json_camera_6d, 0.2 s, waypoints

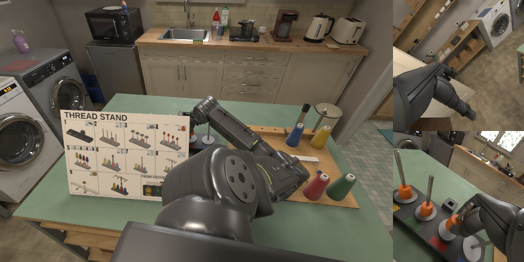R -26 -12 794, -27 71 65, -1 -67 74, 13, tips 12 21 105, 13 57 106, 6 36 61, -8 34 55, -17 33 49. L -417 224 -29, 0 74 67, 99 12 -13, 81, tips 13 10 103, 18 -89 104, 3 -90 105, -11 -90 102, -24 -88 86. Base. Head -80 42. Camera 616, 0 -74 -67
{"right": {"position": [-0.026, -0.012, 0.794], "rotation": [-0.963, -0.192, -0.191, -0.012, -0.673, 0.740], "gripper": 0.013, "thumb": [0.012, 0.021, 0.105], "index": [0.013, 0.057, 0.106], "middle": [0.006, 0.036, 0.061], "ring": [-0.008, 0.034, 0.055], "little": [-0.017, 0.033, 0.049]}, "left": {"position": [-0.417, 0.224, -0.029], "rotation": [0.172, -0.660, 0.731, 0.985, 0.115, -0.128], "gripper": 0.081, "thumb": [0.013, 0.010, 0.103], "index": [0.018, -0.089, 0.104], "middle": [0.003, -0.090, 0.105], "ring": [-0.011, -0.090, 0.102], "little": [-0.024, -0.088, 0.086]}, "base": [0.000, 0.000, 0.000], "head": [-1.397, 0.735]}

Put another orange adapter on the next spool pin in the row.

{"right": {"position": [-0.026, 0.009, 0.813], "rotation": [-0.961, -0.197, -0.193, -0.010, -0.675, 0.738], "gripper": 0.009, "thumb": [0.013, 0.024, 0.105], "index": [0.013, 0.055, 0.105], "middle": [0.006, 0.036, 0.062], "ring": [-0.008, 0.033, 0.055], "little": [-0.018, 0.033, 0.048]}, "left": {"position": [-0.416, 0.224, -0.029], "rotation": [0.172, -0.660, 0.731, 0.985, 0.116, -0.127], "gripper": 0.081, "thumb": [0.013, 0.010, 0.103], "index": [0.018, -0.089, 0.104], "middle": [0.003, -0.090, 0.105], "ring": [-0.011, -0.090, 0.102], "little": [-0.024, -0.088, 0.086]}, "base": [0.000, 0.000, 0.000], "head": [-1.397, 0.734]}
